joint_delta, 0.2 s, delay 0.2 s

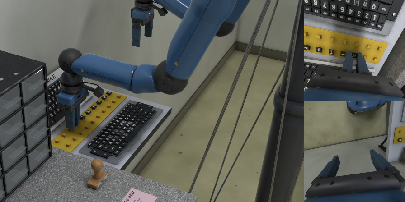R joints 6 14 97 0 -111 -6, 512 -260 146, 0 0 -100, 0 100 0, 94. L joints 1 13 78 0 -91 0, 520 225 37, 1 0 -100, -2 100 0, 16. Torso joints 831. Base. Camera -233 1360 952, 33 -79 -52, -91 -42 5

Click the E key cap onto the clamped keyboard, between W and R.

R500501499500500500500 L484382663502450511498 B500500500
